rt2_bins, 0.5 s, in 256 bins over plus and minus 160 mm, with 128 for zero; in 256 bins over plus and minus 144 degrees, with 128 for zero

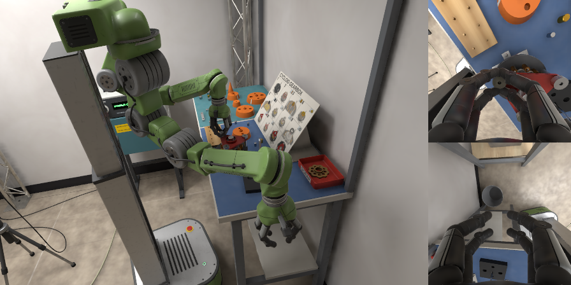R 286 -575 130, 10 -1 -100, -97 24 -10, 25, tips 18 -20 146, 18 21 147, -18 21 147, -18 -20 147. L 376 13 116, 0 0 -100, 72 -70 -1, 0, tips 19 4 146, 18 -6 147, -18 -3 146, -18 5 146. Base. Camera 9 -951 759, 27 79 -56, 92 -38 -11

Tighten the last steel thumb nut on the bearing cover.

0 128 128 128 128 128 128 205 128 128 128 128 128 128 128 128 128 128 128 128 127 128 128 128 128 73 255 128 128 128 128 128 128 128 128 128 128 128 128 128 128 128
